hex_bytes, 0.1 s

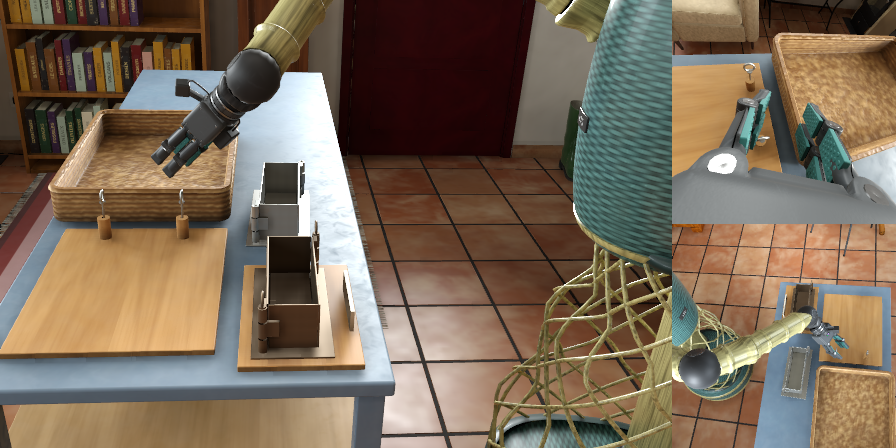R -268 479 1186, -64 72 26, 36 -1 93, 45. Camera 1459, 2 45 89, 100 -4 0

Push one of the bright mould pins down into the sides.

86A78386A8DD7FF726981
